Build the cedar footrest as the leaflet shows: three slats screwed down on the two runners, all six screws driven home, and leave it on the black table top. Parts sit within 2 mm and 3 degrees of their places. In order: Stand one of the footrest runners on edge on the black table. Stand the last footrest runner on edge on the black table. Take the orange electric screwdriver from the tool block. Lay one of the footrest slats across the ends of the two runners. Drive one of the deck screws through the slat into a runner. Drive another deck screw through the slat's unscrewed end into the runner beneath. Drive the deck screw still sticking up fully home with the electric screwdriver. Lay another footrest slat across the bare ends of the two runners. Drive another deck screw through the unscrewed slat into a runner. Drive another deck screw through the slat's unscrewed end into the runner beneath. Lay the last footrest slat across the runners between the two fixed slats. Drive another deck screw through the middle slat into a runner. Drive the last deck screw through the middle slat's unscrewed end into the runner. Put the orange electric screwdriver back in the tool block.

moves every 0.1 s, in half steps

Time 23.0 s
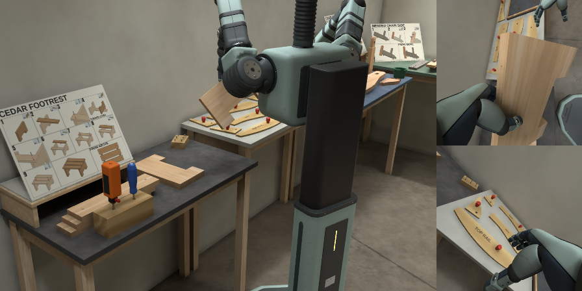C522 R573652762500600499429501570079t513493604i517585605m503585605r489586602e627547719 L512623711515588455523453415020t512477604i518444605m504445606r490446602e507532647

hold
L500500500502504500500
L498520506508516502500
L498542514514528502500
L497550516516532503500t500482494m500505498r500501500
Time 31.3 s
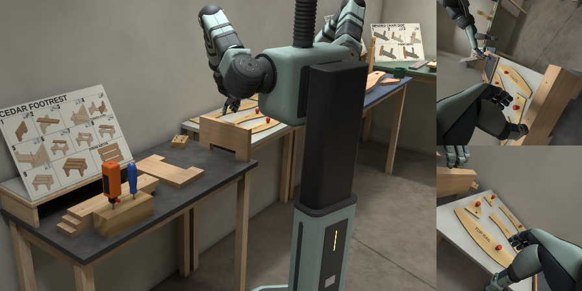C522 R573652762500600499429501570079t513493604i517585605m503585605r489586602e627547719 L513655725477596518433498426049t513492605i517430606m503430606r489430602e495552658

B500504503
B501516511
R496498496502500500500 B503532522
B503544531
B503551535
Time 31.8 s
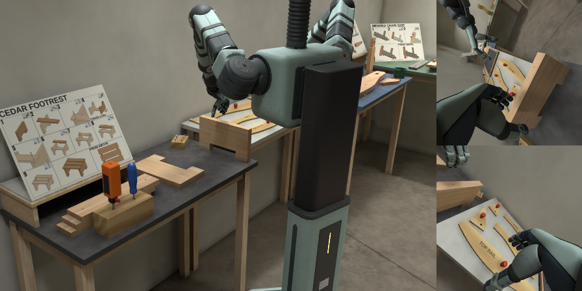C522 R555652756499600500425500566079t513493604i517585605m503585605r489586602e609547716 L497655715476596516437497422049t513492605i517430606m503430606r489430602e481552646

L494498492502500500500 B503552535
B503545531
B502532523
B501516512
hold
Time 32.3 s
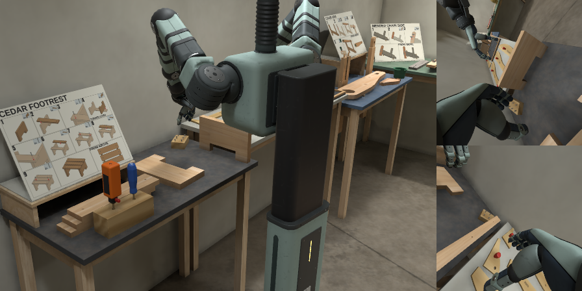C522 R521651740500600501419500558079t513493604i517585605m503585605r489586602e583547707 L468655694475596515445498416049t513492605i517430606m503430606r489430602e462552626

L508500506
hold
hold
hold
hold
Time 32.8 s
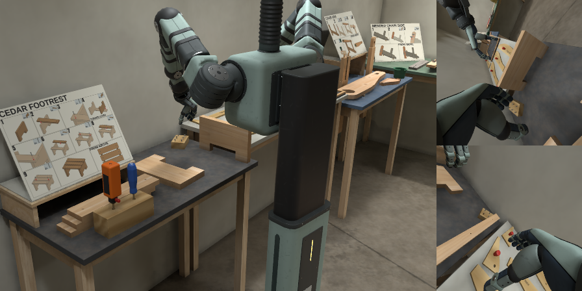C522 R523652741500600500419500558079t513493604i517585605m503585605r489586602e583547708 L469655696474596514445498416049t513492605i517430606m503430606r489430602e462552627

hold
hold
hold
R478498487t500501500i500498500 L496500492500494496500t500501500i500499500m500499500r500499500
R453496474t500503501i500497501r500498500 L490502486498488488500t500504500i500496500m500495500r500495500
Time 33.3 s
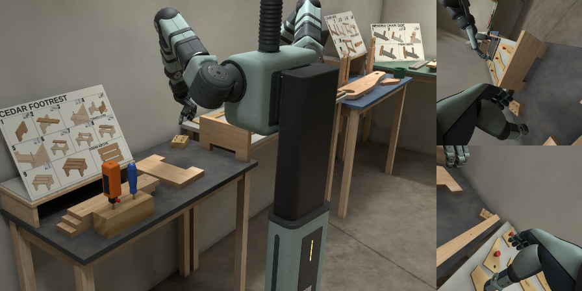C522 R522652741500600500419500558079t513493604i517584605m503585605r489586602e581547708 L470655695475596514447498415049t513492605i517430606m503430606r489430602e462552626

R427496461t500509502i500494501m500497500 L483504479497482482500t500506500i500494500m500493500r500493500
R408498455t500501500i500499500m501500500 L481506477495476478500
R402498453t500506501i500497500m500499500 L483506477495474476500
R404500453t500496499i500503500 L483506477497474476500
R406506453t500497499 L483506475497474476500
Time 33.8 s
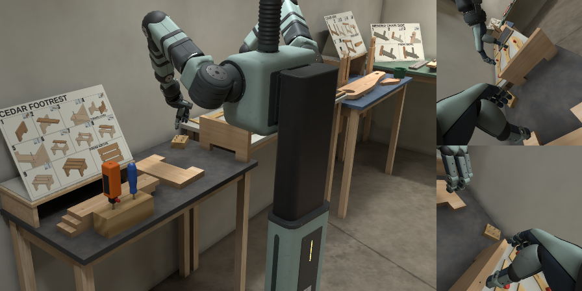C522 R497652730500600500419500558071t513499606i517581606m503584605r489584602e559546706 L465657690493600506466503406061t513497605i518424606m503424606r489423602e453554621

R408514455 L483506475495474476500
R409524457 L483506475495474474500
R415532459500498500500 L483508475495474476500
R415544459 L483508475495474476500
R421552461 L483506475495474476500
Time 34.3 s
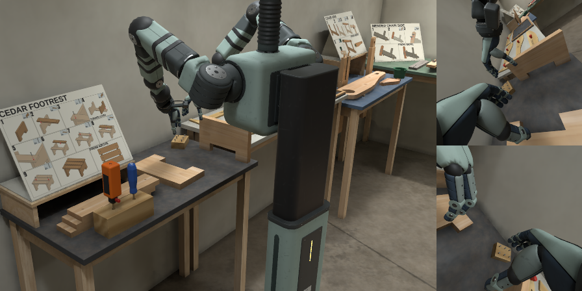C522 R475659719500600500418501557075t513496605i517583606m503584605r489584602e535554701 L462659684513599502489504401061t513497605i518424606m503424606r489423602e445557615

R425558461 L483506475495474476500
R427564463e435578478 L483508475497474476500
R425568465 L483508475497474476500
R425568465 L483508475495474476500
R427568463 L485508475495474476500
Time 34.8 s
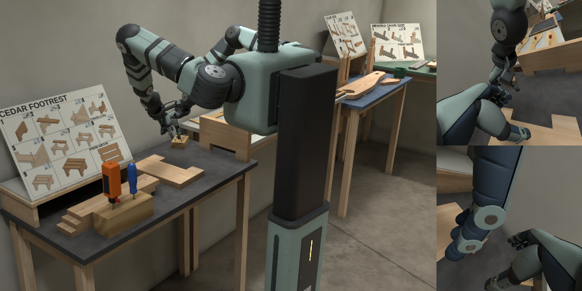C522 R451679709501600499418501557075t513495605i517583606m503584605r489584602e517575693 L457661678538593505517498402061t513497605i518424606m503423606r489423602e437562607

R433564468 L485508475495474476500
R449550474 L485508475495474476500
R467532483 L485508475495474476500
R484516491 L491504478497474474500
L491504478497476476500i502502500
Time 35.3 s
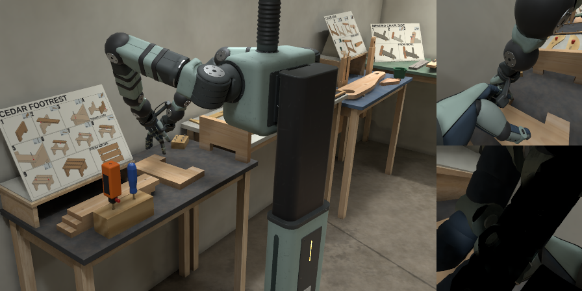C522 R438691702500600499417500556075t513495605i517583606m503584605r489584602e509591683 L452664671557582512540486410062t513497605i516422605m503423606r489423602e431567598

L489506476497476476500i502503500
L487508476495474476500
L487510476495474476500
L485508475497474478500
L485508475495474476500i500499500
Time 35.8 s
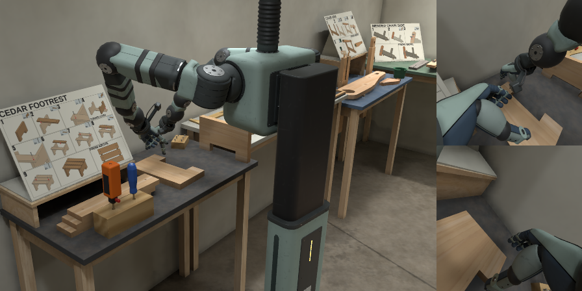C522 R438691702500600500418500557075t513495605i517583606m503584605r489584602e509592683 L448666665569568525556471422061t513498605i518424605m503423606r489423602e426572589

L487508476495474476500
L487508476495474476500
L487508476495474476500
R504498500 L489510476495474476500
L489510476495474476500
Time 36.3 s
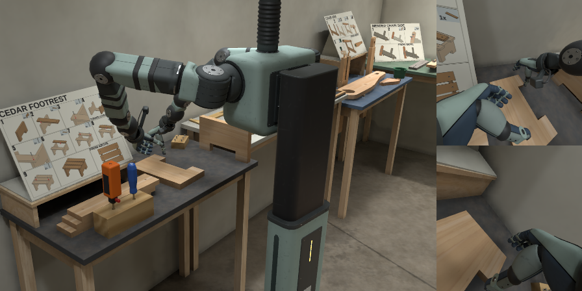C522 R438691702500600500418500557075t513495605i517583606m503584605r489584602e509592683 L444668659576552540564453440062t513498605i518423605m503423606r489423602e424577580

L489508476497474478500
L489508476497474478500
L493506482497480482500
L496504488496488488500
hold
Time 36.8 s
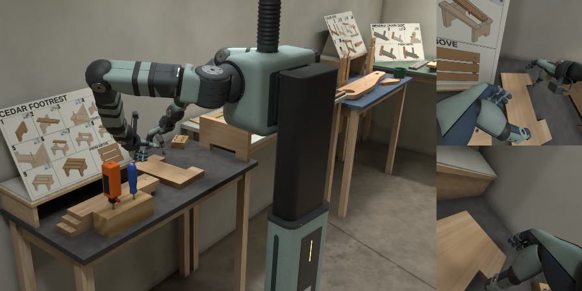C522 R438691702500600500418500557075t513495605i517583606m503584605r489584602e509592683 L441670654575539553565439455062t513498605i518423605m503423606r489423602e423581573

hold
L502498500
hold
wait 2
R504498500
R506500502 L504500500
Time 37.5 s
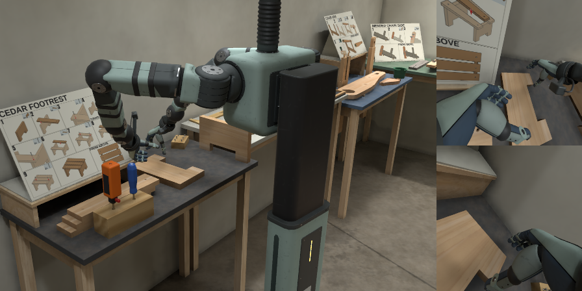C522 R439691702500600500418500557075t513495605i517583606m503584605r489584602e509592683 L441670654575539553565439455062t513498605i518423605m503423606r489423602e423581573

hold
R504498500 L504498500
hold
hold
R502510498
R500524498
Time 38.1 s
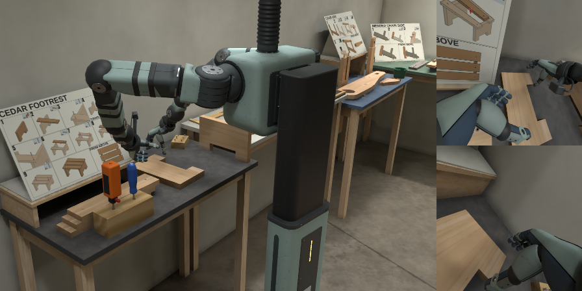C522 R439692703500600500418500557075t513495605i517583606m503584605r489584602e509593683 L441670654575539553565439455062t513498605i518423605m503423606r489423602e423581573

R500530496
R502530498
R504530500
R504526500
R504518500
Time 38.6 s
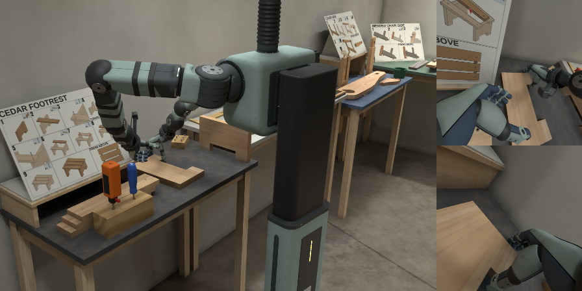C522 R438701702500600500418500557075t513495605i517583606m503584605r489584602e509602680 L441670654575539553565439455062t513498605i518423605m503423606r489423602e423581573

R504512500
hold
hold
hold
Rt500503500i500498500m500497500r500497500
Rt500507500i500495500m500493500r500494500
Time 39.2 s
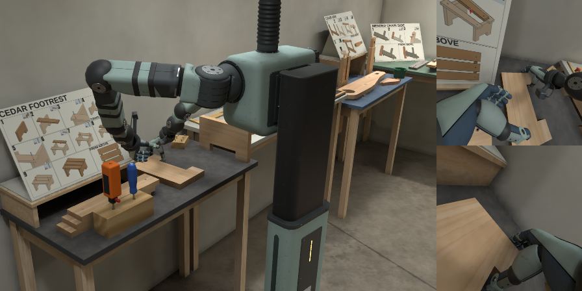C522 R438702702500600500418500557074t513496605i517583606m503583605r489584602e509604680 L441670654575539553565439455062t513498605i518423605m503423606r489423602e423581573

Rt500510500i500492500m500491500r500491500
Rt500511500i500491500m500489500r500490500
Rt500511500i500491500m500489500r500489500
Rt500499500i500496500m501500500r500498500
Rt500511500i500499500m500498500
